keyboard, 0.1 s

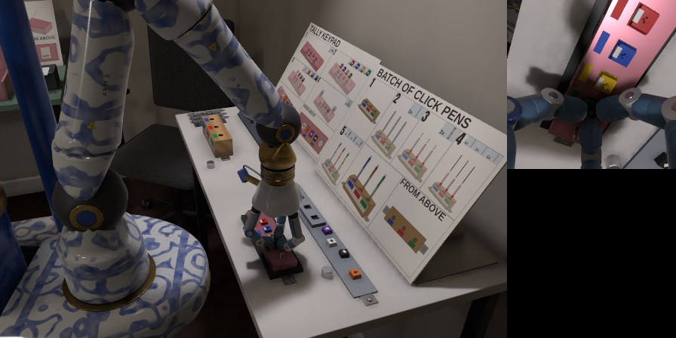R 36 564 659, 0 100 0, 97 0 24, 10, tips 0 -13 133, 11 6 133, -11 6 133. Camera 596, -1 52 86, 100 2 0

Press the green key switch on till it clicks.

> f1 x4 thumb 0 2 0 index -1 -1 0 middle 1 -1 0
